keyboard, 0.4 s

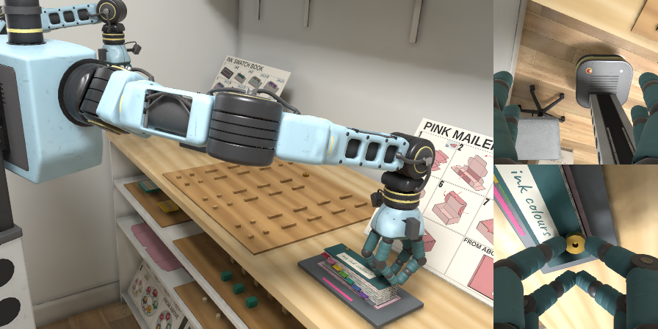R 276 472 701, 1 100 -8, 98 1 22, 14, tips 19 -15 130, 19 15 131, -19 6 128, -19 -6 128. L -363 301 1320, 0 100 0, 79 0 -62, 112, tips 19 66 131, 19 -66 131, -19 -66 131, -19 66 131. Base. Camera 538, 1 36 93, 100 -4 0

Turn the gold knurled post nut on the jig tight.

R> a3 e10 x14 index 1 -1 0
